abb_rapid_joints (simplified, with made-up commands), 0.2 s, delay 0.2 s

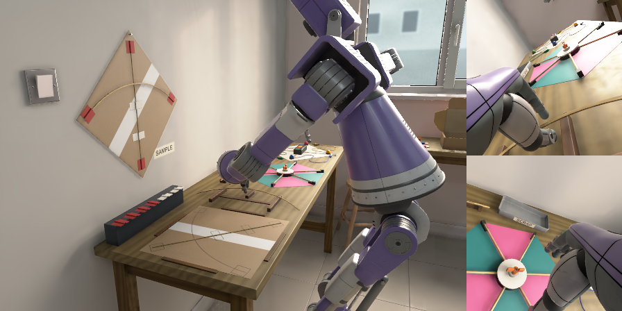R joints 83 109 -91 124 -139 40 -110, 335 -484 195, 0 0 -100, 89 -45 0, 96, tips 15 -12 123, 21 106 124, 4 106 125, -13 107 122. L joints 63 4 -69 58 90 -33 -58, 468 -182 31, 3 -34 -94, -20 92 -34, 9, tips 15 -29 124, 15 -63 125, 6 -43 75, -10 -40 66. Torso joints 467. Base. Camera -157 1078 561, 46 -85 -27, -88 -47 -2
T_ROB_R: MoveAbsJ [83.3,109.2,-91.3,124.2,-138.9,40.2,-110.0], v10, fine, tool0;
T_ROB_R: g_MoveTo 96.0;
T_ROB_R: Set_thumb [14.9,-12.1,123.1];
T_ROB_R: Set_index [21.1,105.7,124.2];
T_ROB_R: Set_middle [4.0,106.3,125.3];
T_ROB_R: Set_ring [-12.5,106.7,121.6];
T_ROB_L: MoveAbsJ [63.3,3.5,-69.4,57.6,89.6,-32.7,-57.7], v10, fine, tool0;
T_ROB_L: g_MoveTo 8.8;
T_ROB_L: Set_thumb [15.0,-29.5,124.4];
T_ROB_L: Set_index [15.4,-63.0,125.3];
T_ROB_L: Set_middle [5.9,-43.5,74.7];
T_ROB_L: Set_ring [-9.7,-40.3,66.4];
Set_torso [467.2];
Set_base [0.0,0.0,0.0];

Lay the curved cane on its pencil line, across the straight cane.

T_ROB_R: Set_index [21.1,105.6,124.3];
T_ROB_R: Set_ring [-12.6,106.7,121.6];
T_ROB_L: MoveAbsJ [63.3,3.5,-69.4,57.6,89.6,-32.6,-57.7], v10, fine, tool0;
T_ROB_L: g_MoveTo 0.7;
T_ROB_L: Set_thumb [15.0,-35.5,124.4];
T_ROB_L: Set_index [15.4,-59.0,125.3];
T_ROB_L: Set_middle [6.3,-43.3,74.3];
T_ROB_L: Set_ring [-9.6,-40.3,66.5];
Set_base [-0.2,-0.2,0.0];
